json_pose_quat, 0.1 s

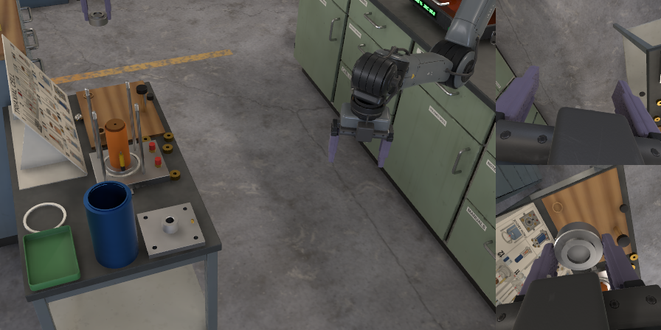R -179 -829 304, 0 0 -100, -30 96 0, 57. L 460 -54 379, 0 0 -100, 0 -100 0, 94. Base. Camera 1417 -209 1191, -74 -6 -67, -11 99 4
{"right": {"position": [-0.179, -0.829, 0.304], "rotation": [0.002, -0.150, 0.989, -0.001], "gripper": 0.057}, "left": {"position": [0.460, -0.054, 0.379], "rotation": [0.000, -1.000, 0.000, 0.000], "gripper": 0.094}, "base": [0.000, 0.000, 0.000]}

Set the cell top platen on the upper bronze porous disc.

{"right": {"position": [-0.179, -0.829, 0.306], "rotation": [0.001, -0.150, 0.989, -0.002], "gripper": 0.047}, "left": {"position": [0.460, -0.055, 0.380]}}
